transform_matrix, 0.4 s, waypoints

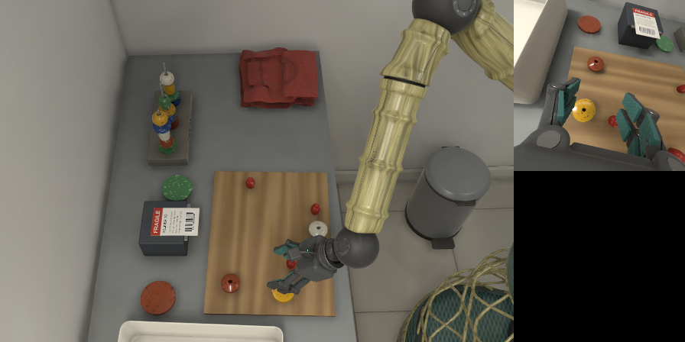R 723 126 103, 61 -1 -79, -1 -100 0, 72. Base. Camera 688 596 1234, 10 -54 -84, -98 -18 -1
matrix: 0.791 -0.013 0.611 0.723 -0.008 -1.000 -0.011 0.126 0.611 0.004 -0.791 0.103; gripper: 0.072
base: 0.000 0.000 0.000

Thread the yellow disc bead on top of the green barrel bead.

matrix: 0.791 -0.012 0.611 0.704 -0.008 -1.000 -0.009 0.144 0.611 0.002 -0.791 0.094
